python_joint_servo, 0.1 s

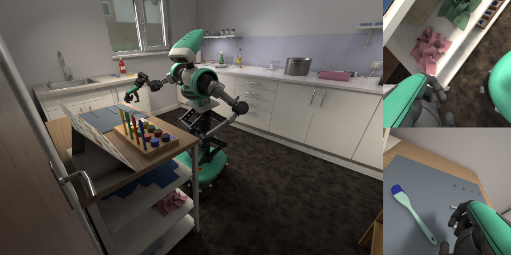R joints 68 42 -47 122 41 -92 63, 533 -98 919, 6 16 -99, 100 -4 6, 16, tips 17 25 106, 17 69 107, 6 43 74, -10 40 66, -22 39 59. L joints -42 28 9 117 25 -52 7, 172 334 515, -43 0 -90, -90 0 43, 12, tips 17 -28 107, 18 -67 108, 6 -43 74, -10 -40 66, -22 -39 59. Torso joints 167. Base. Camera 669 1226 1347, -38 -80 -46, -90 44 -3
right.servo_j([1.179, 0.729, -0.823, 2.136, 0.723, -1.611, 1.108])
right.gripper.move(0.016)
right.move_thumb(0.017, 0.025, 0.106)
right.move_index(0.017, 0.069, 0.107)
right.move_middle(0.006, 0.043, 0.074)
right.move_ring(-0.010, 0.040, 0.066)
right.move_little(-0.022, 0.039, 0.059)
left.servo_j([-0.738, 0.495, 0.164, 2.048, 0.437, -0.906, 0.118])
left.gripper.move(0.012)
left.move_thumb(0.017, -0.028, 0.107)
left.move_index(0.018, -0.067, 0.108)
left.move_middle(0.006, -0.043, 0.074)
left.move_ring(-0.010, -0.040, 0.066)
left.move_little(-0.022, -0.039, 0.059)
torso.move(0.167)
base.move(0.000, 0.000, 0.000)

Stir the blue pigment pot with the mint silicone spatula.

right.servo_j([1.191, 0.592, -0.895, 2.085, 0.567, -1.753, 1.346])
right.move_thumb(0.017, 0.026, 0.106)
right.move_index(0.017, 0.066, 0.107)
right.move_middle(0.006, 0.043, 0.075)
right.move_little(-0.021, 0.040, 0.059)
left.move_index(0.017, -0.067, 0.108)
left.move_little(-0.021, -0.039, 0.059)
